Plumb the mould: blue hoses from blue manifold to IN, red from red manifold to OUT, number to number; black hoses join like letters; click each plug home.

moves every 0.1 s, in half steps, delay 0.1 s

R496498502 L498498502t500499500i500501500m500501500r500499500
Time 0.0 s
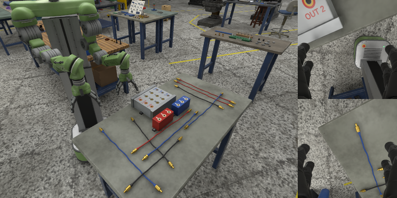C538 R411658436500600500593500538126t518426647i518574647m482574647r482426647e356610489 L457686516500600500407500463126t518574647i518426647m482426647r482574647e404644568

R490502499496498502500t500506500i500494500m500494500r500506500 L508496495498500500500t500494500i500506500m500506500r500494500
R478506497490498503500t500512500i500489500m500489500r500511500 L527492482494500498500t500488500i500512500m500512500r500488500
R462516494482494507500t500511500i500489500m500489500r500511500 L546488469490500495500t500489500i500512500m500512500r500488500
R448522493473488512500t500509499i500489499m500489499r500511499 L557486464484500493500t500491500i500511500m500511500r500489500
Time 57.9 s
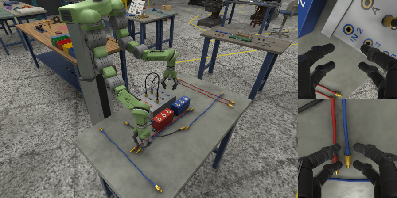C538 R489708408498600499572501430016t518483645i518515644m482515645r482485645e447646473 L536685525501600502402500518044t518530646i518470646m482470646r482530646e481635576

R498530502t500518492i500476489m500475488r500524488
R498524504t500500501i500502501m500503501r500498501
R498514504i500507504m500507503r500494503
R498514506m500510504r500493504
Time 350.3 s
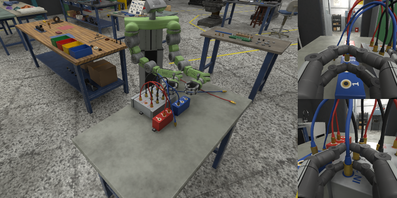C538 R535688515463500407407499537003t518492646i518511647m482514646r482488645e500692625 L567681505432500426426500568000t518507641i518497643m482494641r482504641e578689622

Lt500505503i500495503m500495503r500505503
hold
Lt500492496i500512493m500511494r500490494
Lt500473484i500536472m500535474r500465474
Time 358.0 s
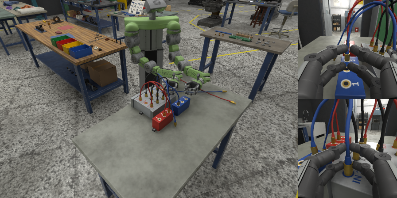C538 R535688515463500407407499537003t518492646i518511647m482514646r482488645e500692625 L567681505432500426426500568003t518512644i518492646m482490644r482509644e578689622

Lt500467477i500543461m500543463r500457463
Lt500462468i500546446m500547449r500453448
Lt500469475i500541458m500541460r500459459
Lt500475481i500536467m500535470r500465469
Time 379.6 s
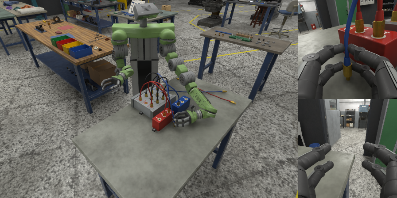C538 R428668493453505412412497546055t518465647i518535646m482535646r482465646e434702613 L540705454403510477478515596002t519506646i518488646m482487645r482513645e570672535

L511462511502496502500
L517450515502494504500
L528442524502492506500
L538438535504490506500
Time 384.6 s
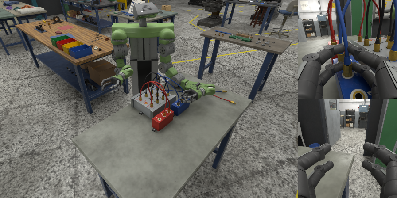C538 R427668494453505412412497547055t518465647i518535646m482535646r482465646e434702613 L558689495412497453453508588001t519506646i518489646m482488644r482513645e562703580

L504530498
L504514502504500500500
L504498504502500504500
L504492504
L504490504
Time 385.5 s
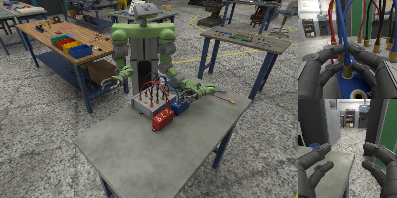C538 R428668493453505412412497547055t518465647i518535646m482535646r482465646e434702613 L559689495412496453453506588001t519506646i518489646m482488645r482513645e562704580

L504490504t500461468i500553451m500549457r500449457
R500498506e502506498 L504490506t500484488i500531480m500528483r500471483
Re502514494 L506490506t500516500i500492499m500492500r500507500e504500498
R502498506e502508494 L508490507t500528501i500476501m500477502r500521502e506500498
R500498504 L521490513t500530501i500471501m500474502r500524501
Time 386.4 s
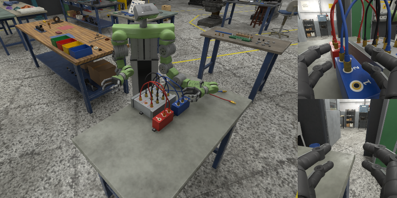C538 R429668494453505412411497546055t518465647i518535646m482535646r482465646e435703612 L566686499412497454453507588058t519537646i518463646m482463647r482537646e566702579

R524506502483488509500 L552462437517510455500r500499500
R528510502479486511500 L542464415518508445500
R530508500475484510500 L534472408514504445500
R542502499467478512500 L530482414503496452500
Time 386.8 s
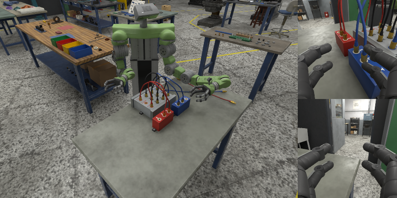C538 R434669493460494409409496540055t518465647i518535646m482535646r482465646e433706615 L578680488412525460461509592054t519535646i518465646m482464647r482536647e580685565

R554498496463470514500 L525490425493490461500
R563494494463464512500 L520500445486488471500
R559492492467464508500 L517502461485490479500
R551494493476472504500 L516500465491496485500
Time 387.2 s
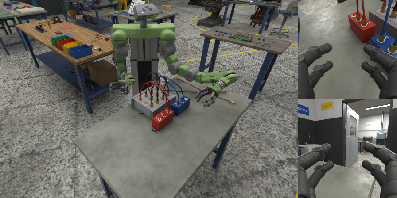C538 R446669492480469407403496523055t518465647i518535646m482535646r482465646e432713618 L584679473423547457462521590054t519535646i518465646m482465647r482536647e584675554

R536496494486482503500 L516494463497500488500
R520496497 L510494475501502492500
L503496492
hold
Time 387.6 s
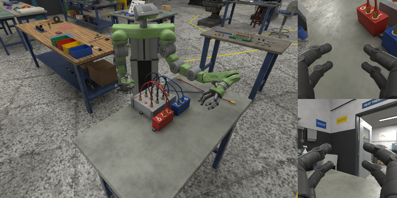C538 R455668491494458409401496509055t518465647i518535646m482535646r482465646e433718616 L588679465427552455464527589054t519535646i518465646m482465647r482536647e585669550

hold
hold
B499500500
B492497500
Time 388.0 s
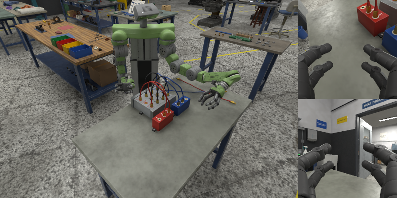C538 R455667491494458409401496509055t518465647i518535646m482535646r482465646e433718616 L588679466428552455464527589054t519535646i518465646m482465647r482536647e585670550

B478491501
R495496508498500500500 B463485502
R493494516 B453481503
B450480503
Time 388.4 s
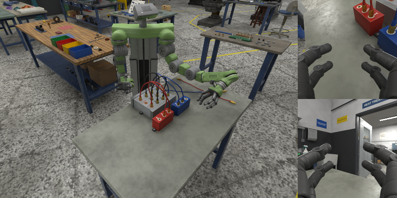C538 R452668497494458409400495509055t518465647i518535646m482535646r482465646e429718624 L586681472428552455464526589054t519535646i518465646m482465647r482536647e582670558

B454481502
B464486502
B480492501
B492500501
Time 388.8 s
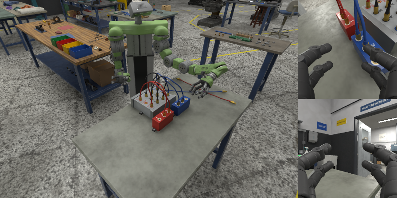C538 R444667518494457410400496508055t518465647i518535646m482535646r482465646e421718642 L577678495428552454463528589054t519535646i518465646m482465647r482536647e574670577

B491510501
L502506494500500500500 B480521502
B468530504
B459537505
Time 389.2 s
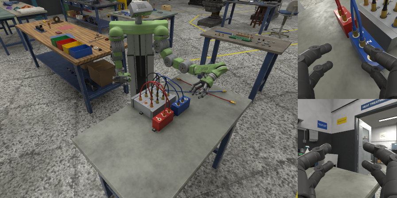C538 R449669521495458409400496508055t518465647i518535646m482535646r482465646e427718651 L582680498429553454463527589054t519535646i518465646m482465647r482536647e581670587

B454541506
B454541505
B458537505
B465532504
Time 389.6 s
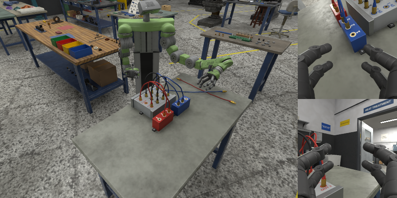C538 R468667544497457410400495506055t518465647i518535646m482535646r482465646e443718670 L602679523429552452461528588054t519535646i518465646m482465647r482536647e598670608

B475523503
B487513502
hold
hold
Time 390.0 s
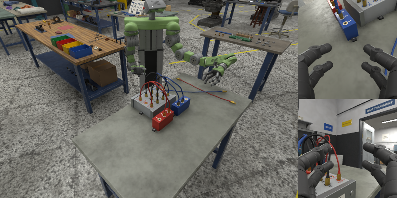C538 R477667553497457410400495505055t518465647i518535646m482535646r482465646e450718677 L611679533429552452460528587054t519535646i518465646m482465647r482536647e604670616

hold
hold
hold
hold
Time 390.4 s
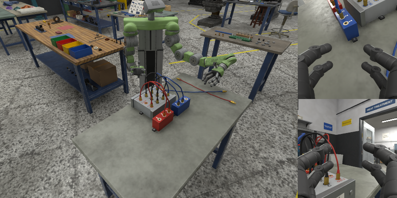C538 R476668551497458409400496505055t518465647i518535646m482535646r482465646e450718676 L609679531430553452461528588054t519535646i518465646m482465647r482536647e604670616

hold
hold
hold
hold
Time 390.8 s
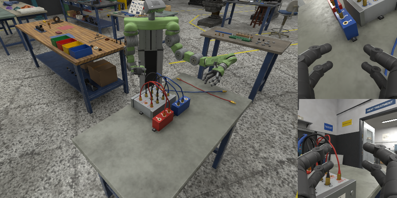C538 R476667552497458410400496505055t518465647i518535646m482535646r482465646e450718676 L610679532430552452460528588054t519535646i518465646m482465647r482536647e604670616

R502500502 L500500504
R514504501500494504500 L510506507500496498500
R528512496501486508500 L520514505498490496500
R549522493503478512500 L526524502499482490500
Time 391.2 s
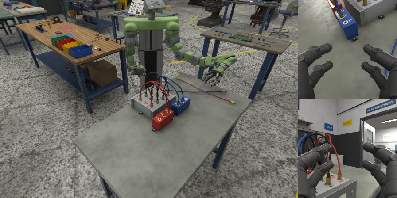C538 R479668552500458409400494502055t518465647i518535646m482535646r482465646e450718676 L612680532431553451459528587054t519535646i518465646m482465647r482536647e605672617

R569528492503468514500 L528534496499476484500
R583530493503460516500 L531538490499474480500
R589528492505456518500 L531536486499474478500
R595524490505454518500 L531534484504478474500
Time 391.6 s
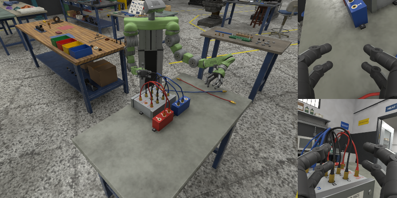C538 R492673550522460411403485483055t518465647i518535646m482535646r482465646e450719675 L618687531444558441450533580054t519535646i518465646m482465647r482536647e603678619

R597520490507452518500 L533534484506482474500
R597518490509450519500 L535530486508486474500
R597520490513450519500 L537528488508490472500
R595518488515450521500 L537522490510496473500
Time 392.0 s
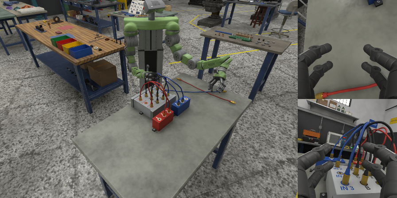C538 R513679548554469422416475452055t518465647i518535646m482535646r482465646e453716668 L626695527463569438446539575054t519535646i518465646m482465647r482536647e601682619

R591520488518452525500 L537520492512498473500
R581520487522454528500 L536516496514502475500
R575520487526458532500 L536514500516504477500
R565520488528462534500 L534510504516508477500
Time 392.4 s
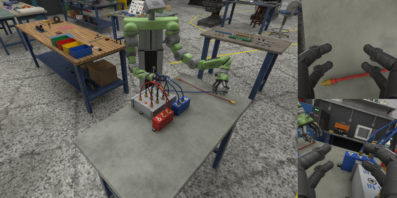C538 R533684546580489442441470425055t518465647i518535646m482535646r482465646e458711653 L634700525478579443453542577054t519535646i518465646m482465647r482536647e601678615

R555522490530468538500 L532508508518510477500
R543522491531474542500 L531502512517512479500
R533518492533478544500 L529498516517512481500
R522514495531482546500 L527496522519514481500
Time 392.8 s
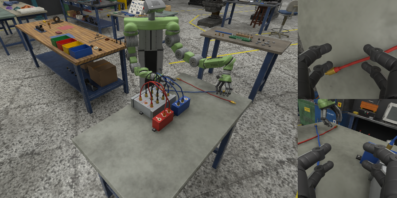C538 R546691544590525465471477407055t518465647i518535646m482535646r482465646e466698633 L643702527488589456467538586054t519535646i518465646m482465647r482536647e604669611

R514512499529486550500 L523494524519514483500
R504510504529490552500 L520490527519514485500
R495508510527494552500 L518490531519514485500
R489504515523496554500 L514486535519516487500
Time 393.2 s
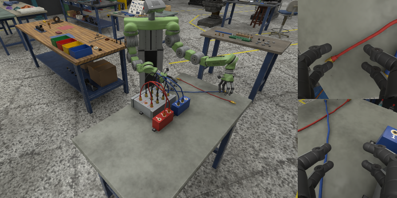C538 R548694544577561482485490402055t518465647i518535646m482535646r482465646e473683621 L648702532494595470480528594054t519535646i518465646m482465647r482536647e605662609

R485500521520498555500 L509484539519516489500
R480498527518498555500 L507484541519516491500
R476498530514498555500 L505482542519516491500
R474496534510498555500e543442487 L499480546518514493500e498490498
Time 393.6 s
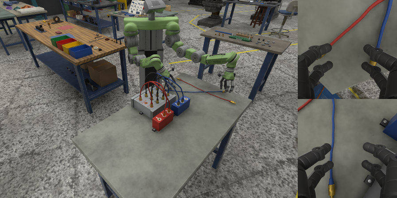C538 R545696548553585492489498401055t518465647i518535646m482535646r482465646e479671617 L651700539498598481491518598054t519535646i518465646m482465647r482536647e605660608

R473496538509496553500e527472492 L495482548518512493500e496498500
R473498540507494553500 L493484546518512495500
R475502538505492548500 L489490543516512497500
R482506529504494536500e530476500 L490496531512508499500
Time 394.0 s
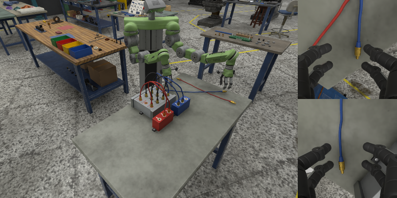C538 R538696556514599499492500400055t518465647i518535646m482535646r482465646e489659616 L651696549502600495502505600054t519535646i518465646m482465647r482536647e603659609

R485508519502496524500 L491504521508504501500
R489506509501498512500
L494500504
hold
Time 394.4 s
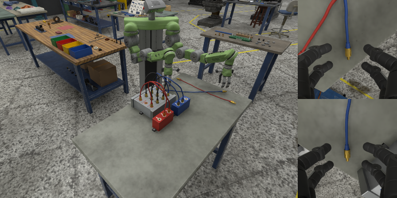C538 R536697559499600500494500400055t518465647i518535646m482535646r482465646e491658617 L650697553502600500505500600054t519535646i518465646m482465647r482536647e603659610

R498500502
hold
hold
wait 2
Le496488504
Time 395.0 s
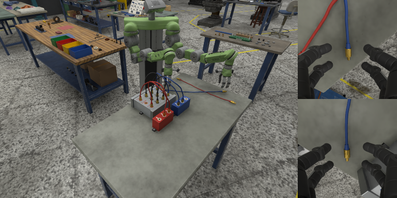C538 R536697559499600500494500400055t518465647i518535646m482535646r482465646e491658617 L650697552502600500505500600054t519535646i518465646m482465647r482536647e603659610

L496496506
hold
hold
hold
R496516504t500506500i500495500m500495500r500505500 L496516504500496500500t500495500i500505500m500506500r500494500e498506502
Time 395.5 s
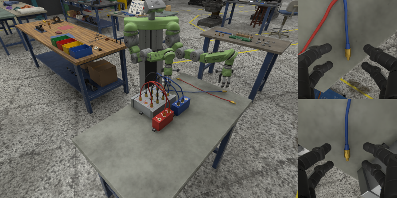C538 R535697559499600500494500400055t518465647i518535646m482535646r482465646e491658617 L650697553502600500505500600054t519535646i518465646m482465647r482536647e602658610

R494534506t500511500i500489500m500489500r500511500 L496536504500494500500t500489500i500511500m500511500r500489500e495512508
R492550505500498502500t500512500i500488500m500488500r500512500 L496552504500492500500t500488500i500512500m500512500r500488500
R492554503t500501500i500498500m500498500r500502500 L498552504498490498500t500498500i500502500m500502500r500498500
R494550504t500514496i500481494m500481494r500519494 L498550504t500488496i500519494m500520494r500481494
